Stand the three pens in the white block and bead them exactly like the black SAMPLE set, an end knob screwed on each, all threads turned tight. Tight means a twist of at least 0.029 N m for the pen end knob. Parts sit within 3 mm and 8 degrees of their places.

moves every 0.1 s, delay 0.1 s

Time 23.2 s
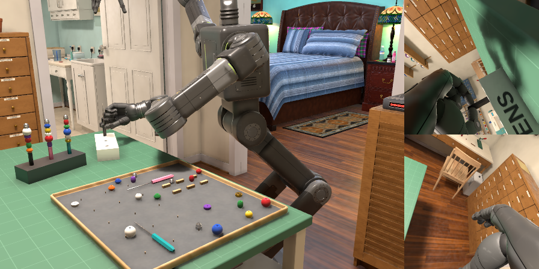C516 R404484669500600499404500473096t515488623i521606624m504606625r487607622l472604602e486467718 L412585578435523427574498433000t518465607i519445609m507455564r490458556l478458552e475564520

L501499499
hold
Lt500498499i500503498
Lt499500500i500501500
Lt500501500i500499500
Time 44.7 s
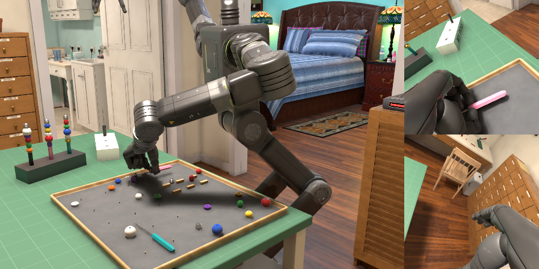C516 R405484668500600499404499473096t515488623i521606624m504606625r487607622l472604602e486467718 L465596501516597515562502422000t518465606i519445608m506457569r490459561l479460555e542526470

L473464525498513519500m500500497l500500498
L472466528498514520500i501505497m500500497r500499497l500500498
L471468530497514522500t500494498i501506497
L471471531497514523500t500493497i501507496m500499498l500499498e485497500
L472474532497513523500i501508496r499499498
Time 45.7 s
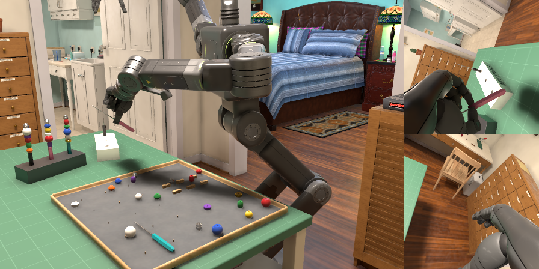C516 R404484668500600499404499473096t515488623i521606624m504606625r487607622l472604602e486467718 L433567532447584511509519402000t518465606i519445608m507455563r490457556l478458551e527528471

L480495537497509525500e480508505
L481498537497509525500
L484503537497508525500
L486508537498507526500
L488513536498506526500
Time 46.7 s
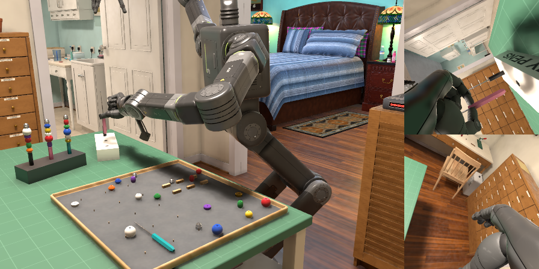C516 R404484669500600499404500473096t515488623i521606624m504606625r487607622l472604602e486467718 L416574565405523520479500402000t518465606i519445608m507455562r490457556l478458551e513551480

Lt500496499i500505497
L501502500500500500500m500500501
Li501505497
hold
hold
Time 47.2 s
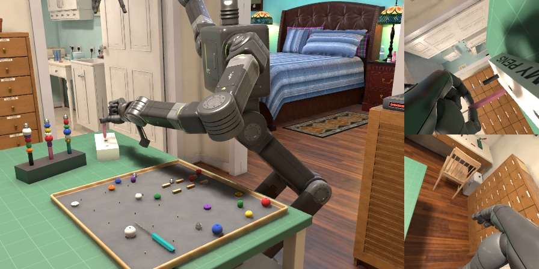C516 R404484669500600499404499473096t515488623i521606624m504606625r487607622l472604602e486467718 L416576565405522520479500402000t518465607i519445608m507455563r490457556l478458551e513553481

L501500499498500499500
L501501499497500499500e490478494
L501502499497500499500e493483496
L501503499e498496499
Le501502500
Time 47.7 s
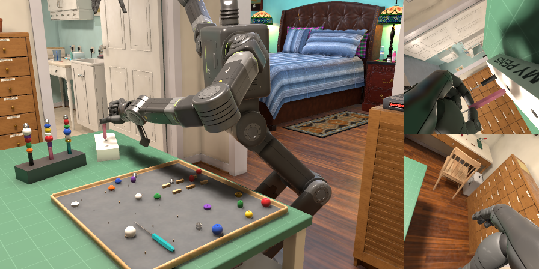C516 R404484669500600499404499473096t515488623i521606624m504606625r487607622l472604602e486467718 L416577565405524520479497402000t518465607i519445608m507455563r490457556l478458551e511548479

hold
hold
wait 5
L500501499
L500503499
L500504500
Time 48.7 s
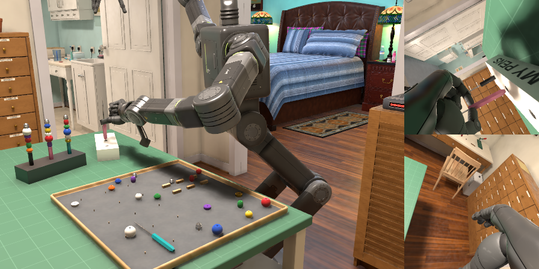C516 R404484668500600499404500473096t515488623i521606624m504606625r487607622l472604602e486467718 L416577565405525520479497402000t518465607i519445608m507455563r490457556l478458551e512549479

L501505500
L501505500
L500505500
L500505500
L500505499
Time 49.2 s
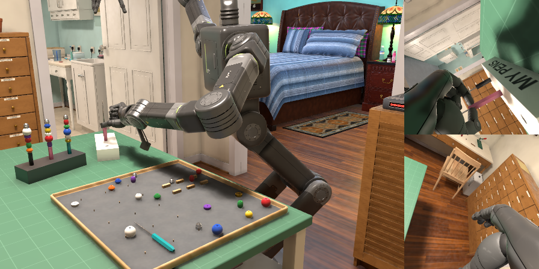C516 R404484668500600499404500473096t515488623i521606624m504606625r487607622l472604602e486467718 L416580565405525520479497402000t518465607i519445608m507455563r490457556l478458551e512553481

L500505499
L501505500
L501506500
L500505499
L500505499
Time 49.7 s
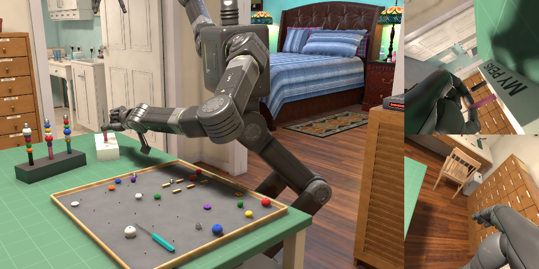C516 R404484668500600499404500473096t515488623i521606624m504606625r487607622l472604602e486467718 L416584565405525520479497402000t518465607i519445608m507455563r490457556l478458551e514557482

L500504499
L501504500
hold
hold
Lt501497499i501504498r500500501
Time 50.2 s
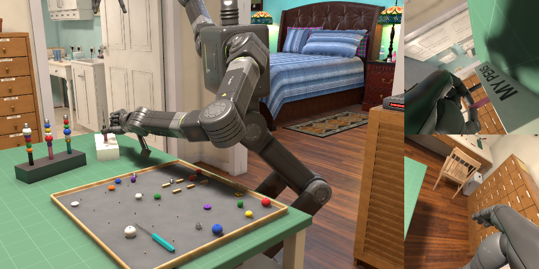C516 R404484669500600499404500473096t515488623i521606624m504606625r487607622l472604602e486467718 L416585565405524520479497402000t518465607i519445608m507455563r490457556l478458551e515559483

Lt500499499i500501499r500500501
Lt500501500i500499500r500500499
Lr500500499
Lt500502500i500498500
Lt500503500i500497500
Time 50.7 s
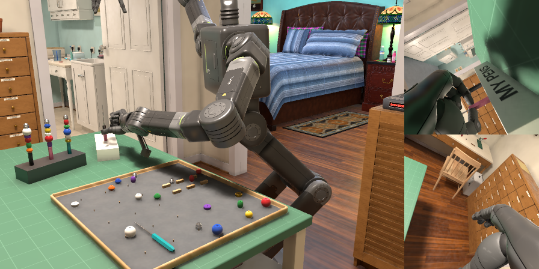C516 R404484669500600499404500473096t515488623i521606624m504606625r487607622l472604602e486467718 L416585565405524520479497402001t518466607i519444608m507455563r490457556l478458551e515559483

Lt500506500i499492500m500501503r500501502l500501501
Lt500507500i499490499m500500506r500501504l500501503
Lt500504500m500500506r500503505l501503504
Lm500500506r500501506l501501505
Li500499500m500501505r500500504
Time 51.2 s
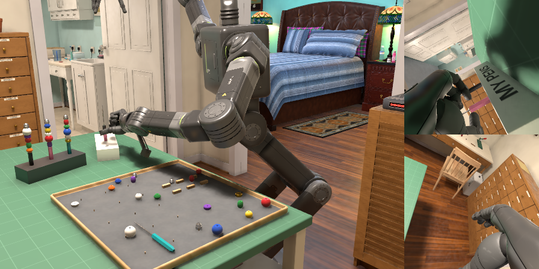C516 R404484669500600499404500473096t515488623i521606624m504606625r487607622l472604602e486467718 L416585565405524520479497402013t518473607i518433608m507456569r490460560l478461555e515559483

Lr500499503l500500503
L500498500m500500502r500500502
L500491499r500500502l500500502
L500482499e493480493
L500470500r500500501e487464489
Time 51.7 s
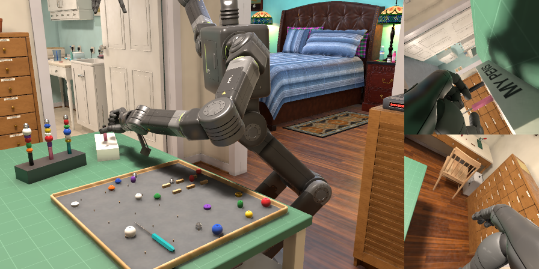C516 R404484668500600499404499473096t515488623i521606624m504606625r487607622l472604602e486467718 L416582565405524520479497402013t518473607i518433608m507456574r490459565l478461559e513555481

L500462499e487457488
L500457497501499499500
L498456494502498497500
L494461484504493493500
L489468468507487487500
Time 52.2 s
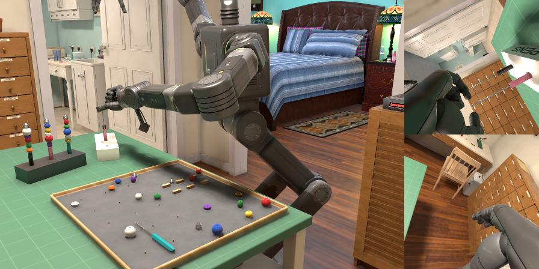C516 R404484669500600499404500473096t515488623i521606624m504606625r487607622l472604602e486467718 L415561561405528516483500401013t518473607i518433608m507456574r490459566l478461559e511540476

L487478456510483483500
L488485449510480483500
L492492447510479483500
L496497447510480484500
L499501446510480484500
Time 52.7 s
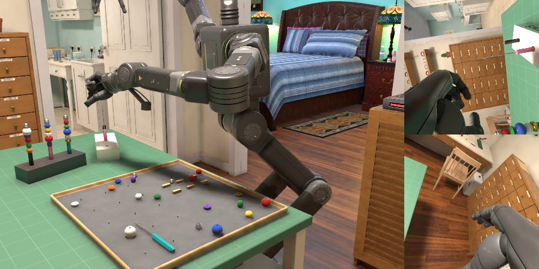C516 R404484668500600499404500473096t515488623i521606624m504606625r487607622l472604602e486467718 L411555535417555493520518404013t518473607i518433608m507456574r490459566l478461559e520535473

L502505445509479485500
L506507445508479486500
L509509446508479487500
L511510448508479488500
L513512449508479488500
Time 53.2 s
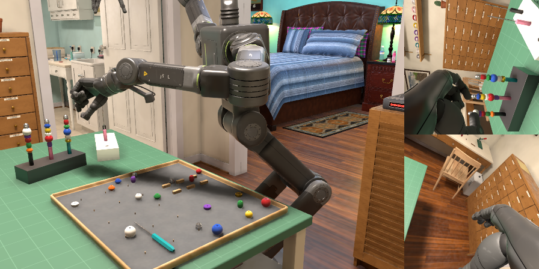C516 R404484668500600499404499473096t515488623i521606624m504606625r487607622l472604602e486467718 L416561506439576476559523423013t518473607i518433608m507456574r490459566l478461559e531531471

L515513451507480489500
L518514451506480490500
L520515452506479491500
L522516452506479491500
L523516453506479492500
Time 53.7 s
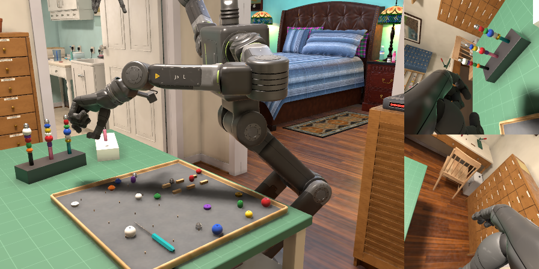C516 R404484668500600499404499473096t515488623i521606624m504606625r487607622l472604602e486467718 L428569480464588469587519454013t518473607i518433608m507456574r490459566l478461559e541528470

L525516454506479492500
L526516456505479493500
L527517457505479493500
L529517457504479494500
L531517457504478494500
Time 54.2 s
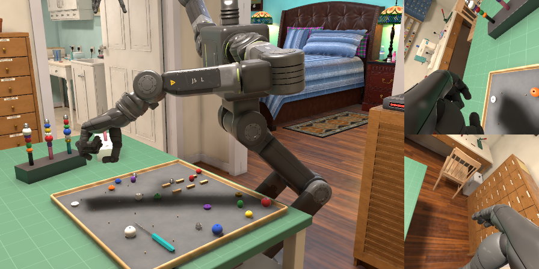C516 R405484668500600499404499473096t515488623i521606624m504606625r487607622l472604602e486467718 L442578459486594469599511488013t518473607i518433608m507456574r490459566l478461559e548525470

L531516459504478495500
L532516459503478496500
L533516460502478496500
L534517461502477497500
L536517461502476497500
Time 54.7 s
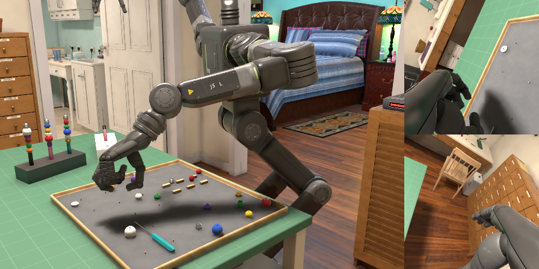C516 R405484668500600499404499473096t515488623i521606624m504606625r487607622l472604602e486467718 L462588435506597475594502533013t518473607i518433608m507456574r490459566l478461559e556521472

L536517462501476498500
L531516468500479499500
L525515476500483499500
L517511484499489499500
L509506491499494499500
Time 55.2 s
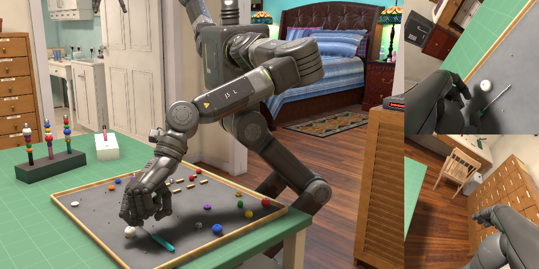C516 R405484668500600499404499473096t515488623i521606624m504606625r487607622l472604602e486467718 L478596420516597480578500563013t518473607i518433608m507456574r490459566l478461559e557520472

L504503497
L501500500500499500500
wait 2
L499499500
hold
L499500501
L500505502500501500500
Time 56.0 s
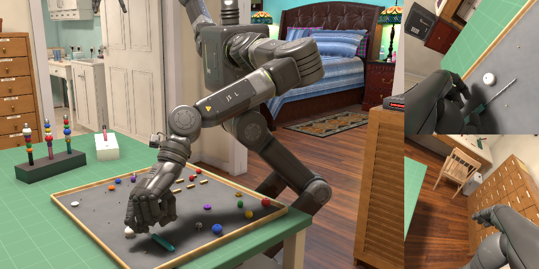C516 R405484668500600499404499473096t515488623i521606624m504606625r487607622l472604602e486467718 L480597419517597480576500565013t518473607i518433608m507456574r490459566l478461559e557520472

L501511502500502500500
L501512501500502500500
L500511501
L499508501
L499504500
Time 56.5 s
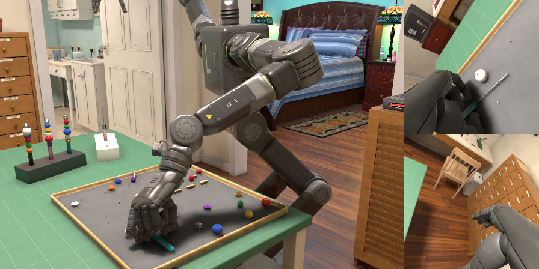C516 R405484668500600499404499473096t515488623i521606624m504606625r487607622l472604602e486467718 L480603420516597480578500563013t518473607i518433608m507456574r490459566l478461559e556522472

L499501500
hold
Li499500501
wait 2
Lt500499500
Lt500495500i501504501
hold
Li501505500
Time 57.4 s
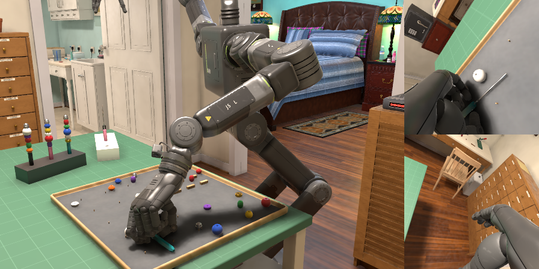C516 R405484668500600499404499473096t515488623i521606624m504606625r487607622l472604602e486467718 L479603420516597480578500563009t518470607i518435608m507456574r490459566l478461559e556522472

Lt500498500i500505500
Li500505500
Lt500498500i500504501
Lt500497500i501504501
Lt500497500i501504501
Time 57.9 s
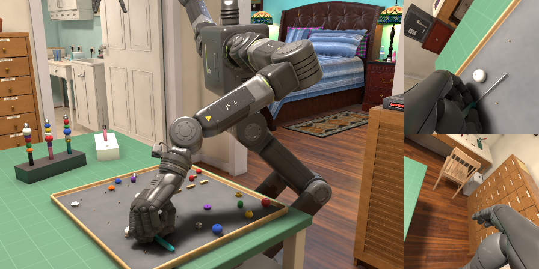C516 R405484668500600499404499473096t515488623i521606624m504606625r487607622l472604602e486467718 L479603420516597480578500563002t518466607i518442608m507456574r490459566l478461559e556522472

Lt500501500i500501500
Lt500498498i500503498m500500499r500500499l501500499
L501502501m500500497r500500498l501500498
Lt501496498i501504499r500500497l500500497
Lm500500497r500500497
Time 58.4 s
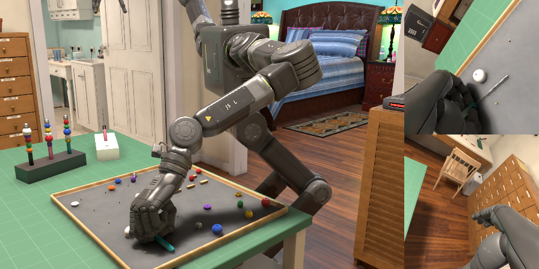C516 R405484668500600499404499473096t515488623i521606624m504606625r487607622l472604602e486467718 L480603420516597480578500563001t517466606i519444607m507456572r490459564l479461558e556522472

hold
Lt500496499m500500498
Ll501499499
hold
hold
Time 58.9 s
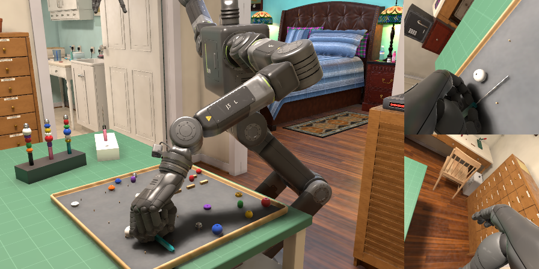C516 R405484668500600499404499473096t515488623i521606624m504606625r487607622l472604602e486467718 L480603420516597480578500563000t518465606i519444608m507456569r490459562l479460555e556522472

hold
hold
L500497501
L500492501
L498484503
L496479509501500501500t501495498i500505497r500499499
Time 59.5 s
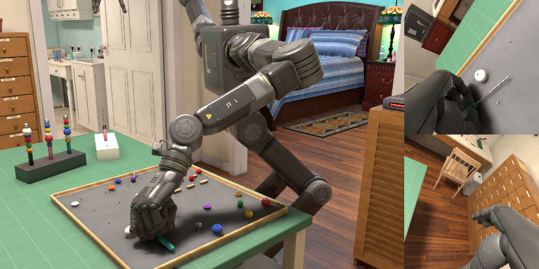C516 R405484668500600499404499473096t515488623i521606624m504606625r487607622l472604602e486467718 L480600420516597480578500563000t517465606i519444608m507456569r490459562l479460555e557521472

L490481524505501504500m500500498r500499498l500500498
L484486539508502506500m500500497r500500497
L481487546510501507500m500500497r500500497l500500498
L480487548511501508500m500500497l500499498
L481487547513502509500m500499498r500499498
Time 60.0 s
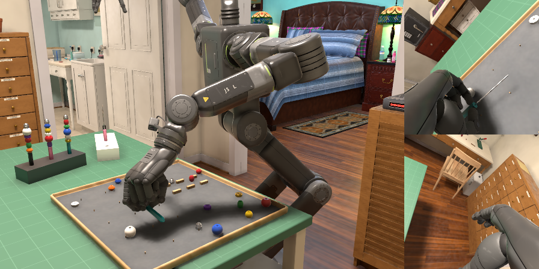C516 R405484668500600499404499473096t515488623i521606624m504606625r487607622l472604602e486467718 L471592440505600493579500562000t518465606i519444608m507456565r490459558l479459553e560517473

L482487545514502509500t501494497i501506497m500499498
L481487546514502510500t501493497i501507496r500499498l500499499
L481488545514503510500t501494497i501506496m500500499
L482488545515503510500t501495498i501505497m500500499r499499499
L482489543516502510500
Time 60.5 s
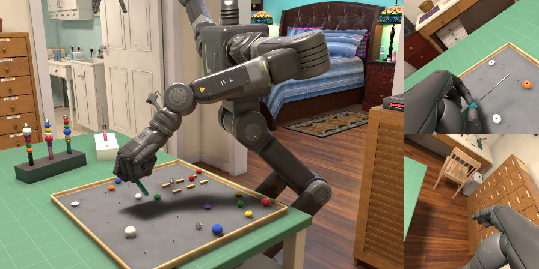C516 R405484668500600499404499473096t515488623i521606624m504606625r487607622l472604602e486467718 L460586464487597518581500558000t518465607i519444608m507455563r490458556l478458551e561516473

L482490542516502510500
L482490542516503510500
L483490542515503510500m500500501
L483491542515502509500
L483491542515502509500
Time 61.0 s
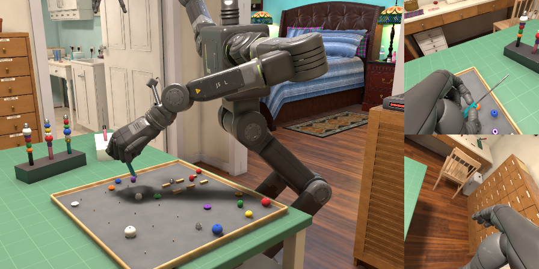C516 R405484668500600499404499473096t515488623i521606624m504606625r487607622l472604602e486467718 L450581487471585544584500555000t518465607i519444608m507455563r490457556l478458551e559518472

L482491542516502509500
L482492542516502509500
L482492543516503509500
L482493545516503509500
L481493546516502509500
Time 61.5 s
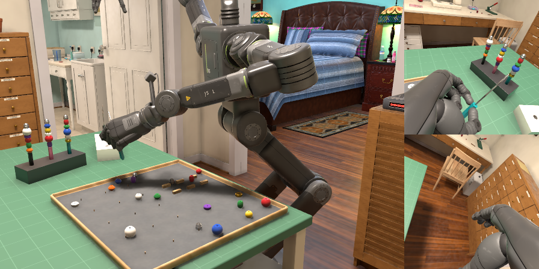C516 R405484668500600499404499473096t515488623i521606624m504606625r487607622l472604602e486467718 L439576510461563567586500551000t518465607i519444608m507455564r490457556l478458551e552525471

L480493547515502509500
L480494548515502508500e476535503
L480495547514502507500e477543507
L480496548514501507500t500496498e477552513
L480499546513501506500t500495498e478556520
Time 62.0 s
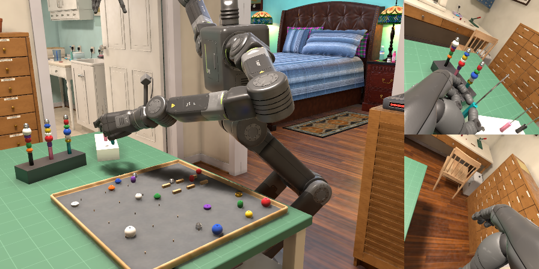C516 R404484668500600499404499473096t515488623i521606624m504606625r487607622l472604602e486467718 L428572536456537582588500547000t518465607i519444608m507455564r490457556l478458551e540545473

L481503544511501506500t500496498e478556525
L485508535508501504500
L491513522505500502500t500495498i501506497
L495511510t500496498i501505497
L499508503
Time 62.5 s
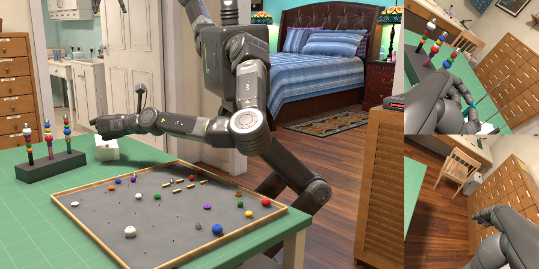C516 R404484669500600499404500473096t515488623i521606624m504606625r487607622l472604602e486467718 L421576552455523586589500546000t518465607i519445608m507455564r490457556l478458551e532566483

L500503500
hold
hold
hold
L502501496503500504500
L504503494504500507500
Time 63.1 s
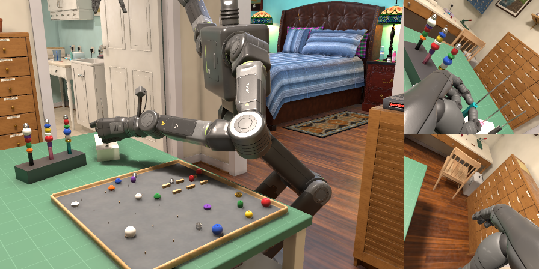C516 R404484668500600499404499473096t515488623i521606624m504606625r487607622l472604602e486467718 L421577552455523586589500546000t518465607i519445608m507455564r490457556l478458551e533567485

L504504495503500505500t500495498
L502502498
L500501499t500496498
hold
hold
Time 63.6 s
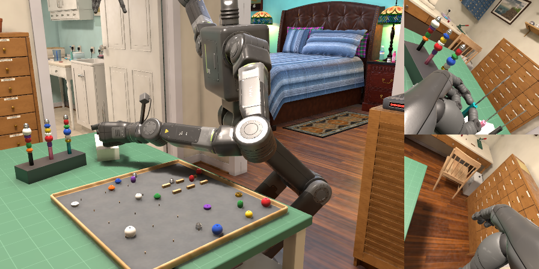C516 R404484668500600499404499473096t515488623i521606624m504606625r487607622l472604602e486467718 L422578550454517587588504547000t518465607i519445608m507455564r490457556l478458551e536570486

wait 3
L500501500
L500503500
L500505500
L500506500
L500506500
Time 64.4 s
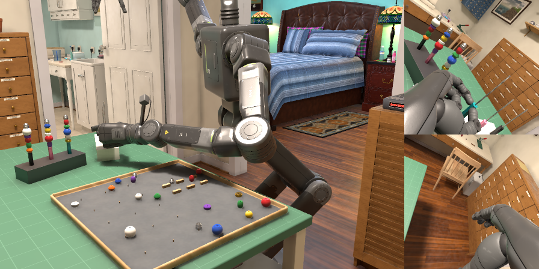C516 R404484668500600499404499473096t515488623i521606624m504606625r487607622l472604602e486467718 L422580550454517587588504546000t518465606i519445608m507455564r490457556l478458551e536571487

L500505499
L500505499
L500506500
L500506500
L500505500
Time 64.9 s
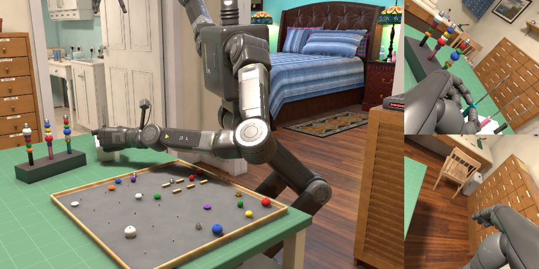C516 R404484668500600499404499473096t515488623i521606624m504606625r487607622l472604602e486467718 L422583550454517587588504546000t518465606i519445608m507455564r490457556l478458551e536572488

L500505499
L500505499
L500504499
L500502500
hold
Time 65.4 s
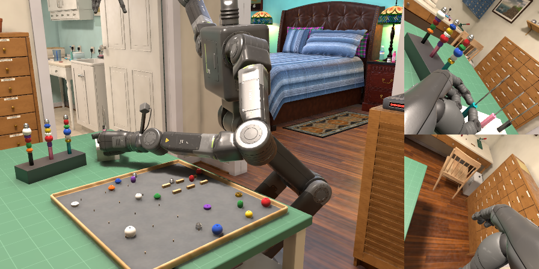C516 R404484668500600499404499473096t515488623i521606624m504606625r487607622l472604602e486467718 L422586550454517587588504546000t518465606i519445608m507455564r490457556l478458551e536573489

hold
hold
Lt500498499i500503498
Lt500499500i500501500
Lt500501500i500499500
Lt500502500i500498500
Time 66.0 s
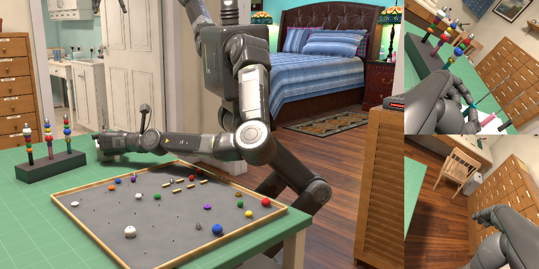C516 R404484668500600499404499473096t515488623i521606624m504606625r487607622l472604602e486467718 L422586550454517587588504546001t518466607i519444608m507455564r490457556l478458551e536574489

Lt500503500i500497499
Lt500504500i499494500m500500502r500501501l500501501
Lt500508501i499490500m500501505r500502504
Lt500505500i499492500m500501507r500501503l500502503
Lm500501507r500501507l501502506
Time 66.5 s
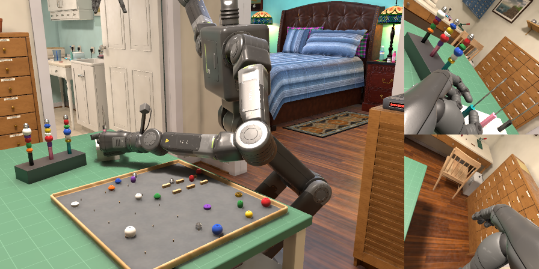C516 R404484668500600499404499473096t515488623i521606624m504606625r487607622l472604602e486467718 L422586550454517587588504546012t518472607i518436608m507456567r490459559l478459552e536573489

Lm499500505l501501504
Ll501500503
Lm500500502r500500502l500500502
L500495499m500500501r500500502
L500488499
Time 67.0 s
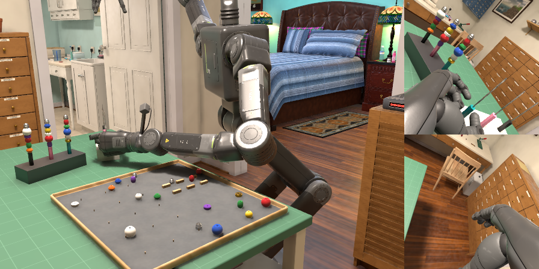C516 R404484668500600499404499473096t515488623i521606624m504606625r487607622l472604602e486467718 L422586550454517587588504546014t518474607i517433608m506456574r490460565l478460558e536573489

L500477500l501500501
L500467500
L501459500
L501454499499500500500
L501462496495501499500
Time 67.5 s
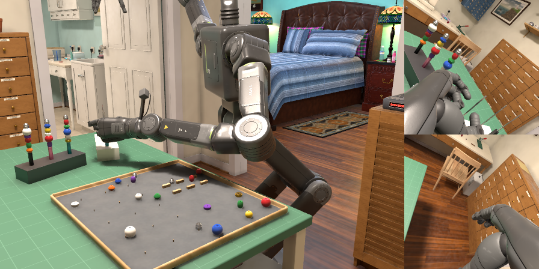C516 R404484668500600499404499473096t515488623i521606624m504606625r487607622l472604602e486467718 L422570550453517587588504547014t518474607i517433608m506456574r490460566l479461559e534565483

L503480490488501498500
L505496485483502497500e497456479
L506503483482502496500e500456481
L507505481482502496500
L509507481482503496500
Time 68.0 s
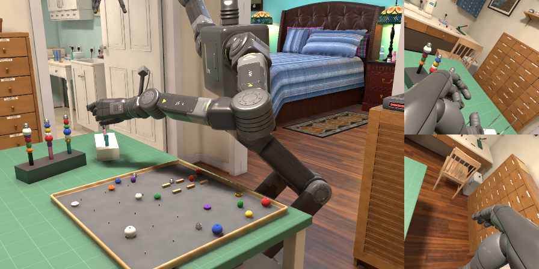C516 R404484668500600499404499473096t515488623i521606624m504606625r487607622l472604602e486467718 L424565544457541581590510543014t518474607i517433608m506456574r490460566l479461559e533545473

L511507479482503495500
L512507477482504495500
L514507476483505495500
L515508474482505494500
L517508474482505494500
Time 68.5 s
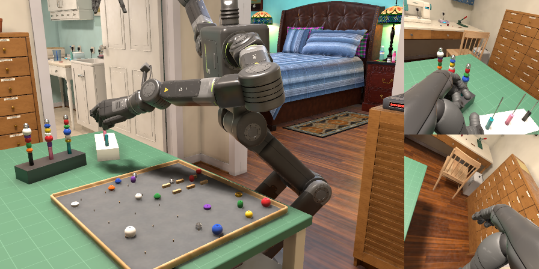C516 R404484668500600499404500473096t515488623i521606624m504606625r487607622l472604602e486467718 L431570531468568565594513533014t518474607i517433608m506456574r490460566l479461559e539530470

L519507473483506494500
L522507471484507493500
L523507470484507493500
L526507468484508493500
L527507467485509492500
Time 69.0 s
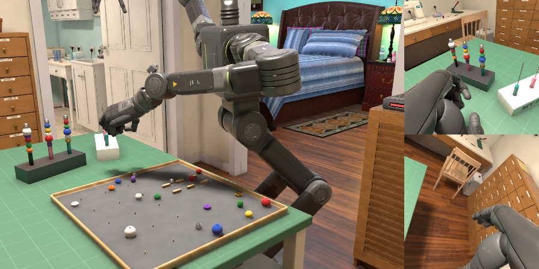C516 R405484668500600499404499473096t515488623i521606624m504606625r487607622l472604602e486467718 L444575516484588545598509518014t518474607i517433608m506456574r490460566l479461559e549524470

L530507467485509492500
L534506466486510492500
L536505466487511491500
L538505466488511491500
L540505467490511492500
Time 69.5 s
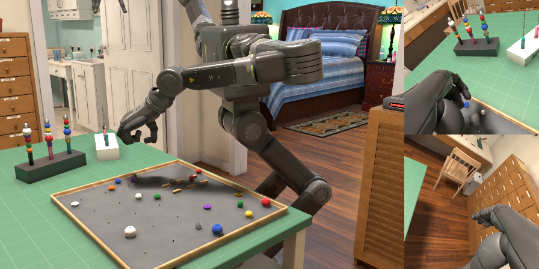C516 R405484668500600499404499473096t515488623i521606624m504606625r487607622l472604602e486467718 L463579497504597522600496500014t518474607i517433608m506456574r490460566l479461559e562518473

L542505469492511492500
L543505470493512493500e525491510
L544506473495513494500e525492511
L545506475496513496500e526491513
L546508477497512497500e527491515
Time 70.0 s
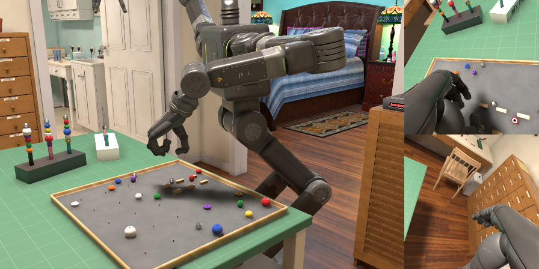C516 R405484668500600499404499473096t515488623i521606624m504606625r487607622l472604602e486467718 L487582482519598508596483480014t518474607i517433608m506456574r490460566l479461559e576512480

L547510479498512499500
L548512481500513502500
L549515484500513506500
L547519488500513510500
L540522491500511512500
